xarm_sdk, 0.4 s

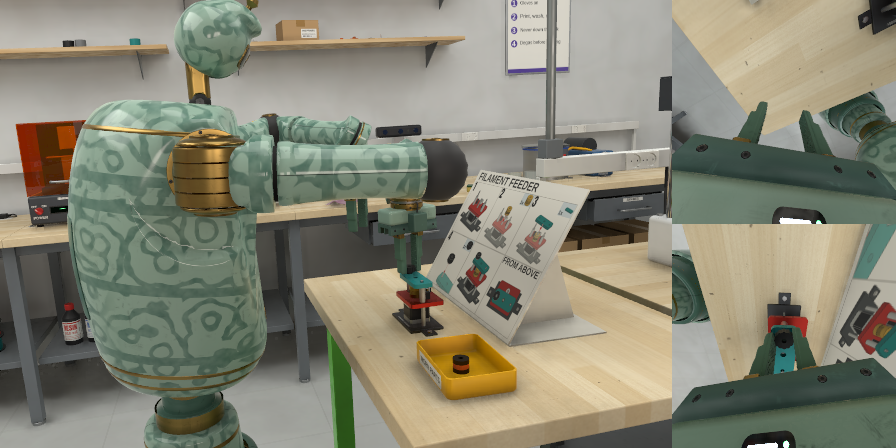R 453 -4 958, 0 -1 -100, 98 22 0, 24. L 425 226 1008, 0 0 -100, -69 -73 0, 46. Base. Camera 21 -1025 1262, 26 95 -19, 96 -28 -6
right.set_servo_cartesian([453.3, -4.5, 957.8, 179.9, 0.3, 102.5])
right.set_gripper_position(188)
left.set_servo_cartesian([424.5, 226.3, 1007.9, -179.8, -0.2, -43.4])
left.set_gripper_position(356)
base.move(0.0, 0.0, 0.0)

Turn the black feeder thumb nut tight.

right.set_servo_cartesian([452.4, -4.0, 957.3, 179.9, 0.3, 91.8])
right.set_gripper_position(1)
left.set_servo_cartesian([424.4, 226.1, 1008.0, -179.8, -0.2, -43.4])
